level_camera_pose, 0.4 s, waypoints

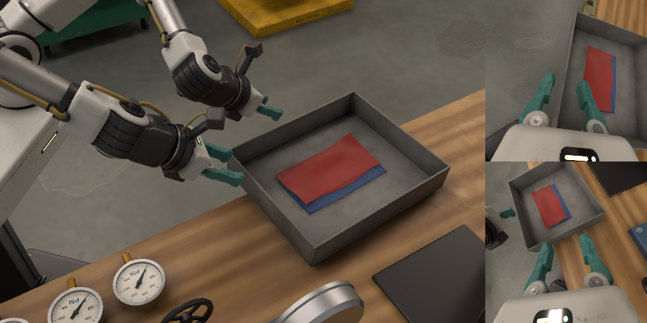R -23 579 525, 72 65 25, 34 -2 -94, 40. L 48 635 730, 63 67 39, 54 -2 -84, 34. Camera 757, 0 73 68, 100 0 0
R494645381572565525534498406040 L512659433563567539554498416034

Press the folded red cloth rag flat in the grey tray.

R489641377572565525534500406040 L500665425562567541555500417036
